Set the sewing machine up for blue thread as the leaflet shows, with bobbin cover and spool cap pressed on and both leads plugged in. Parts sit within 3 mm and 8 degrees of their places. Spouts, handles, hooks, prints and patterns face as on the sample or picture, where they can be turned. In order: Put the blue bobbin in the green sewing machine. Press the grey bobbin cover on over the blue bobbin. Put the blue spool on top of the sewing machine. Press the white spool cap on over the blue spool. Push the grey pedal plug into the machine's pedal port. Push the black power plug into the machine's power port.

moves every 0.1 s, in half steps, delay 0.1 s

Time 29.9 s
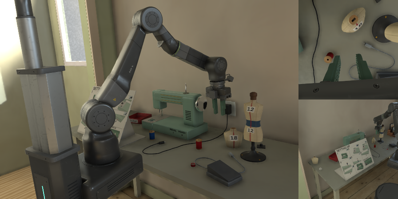C512 R579589534505600504560500420030e501478515

hold
hold
hold
R514500508500508500500
R531500520500518500500
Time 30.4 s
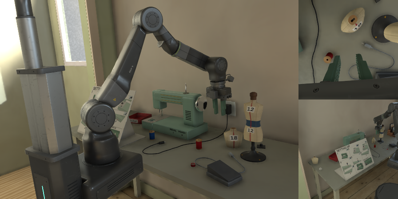C512 R579589533505600504560500420030e502478515

R547504532500528500500
R559504535501534498500
R566508533501536498500
R570512529500536500500
R576520520500534500500
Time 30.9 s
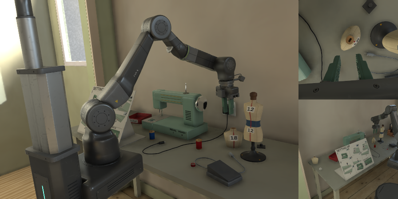C512 R594591541506600502536500407030e511487520

R579526513501534498500
R576530505501536498500
R571534498501536498500
R561540490501536498500
R549546482501536498500
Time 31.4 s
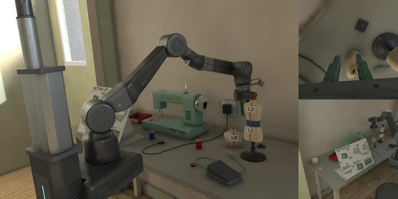C512 R615599544506600500503500400030e527507525

R535550474501534498500
R525552467501534498500
R520550465501534498500
R516546468500530500500
R513534475498524499500
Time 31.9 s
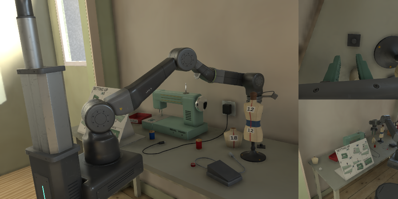C512 R626613537506600498469500405030e536521523

R507522484499516497500
R503510493
R499502497
R497498501500500500500
hold
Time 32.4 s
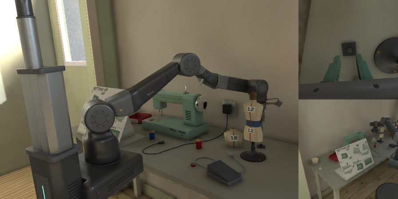C512 R628619533507600497457500410030e539526522

R496502498
R497522497
R497542497500498500500
R499546497
R499540497500498500500
R499532497
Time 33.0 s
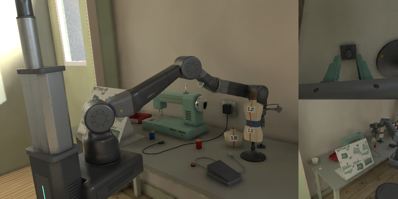C512 R628627533506600497458500409030e541530522

R501524498
R499512497
hold
hold
hold
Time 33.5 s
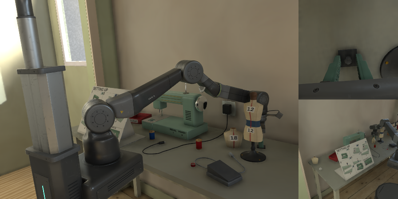C512 R629633532506600497459500409030e542534522

R497498501
hold
hold
R497496501
hold
hold
hold
R498498499500500500470
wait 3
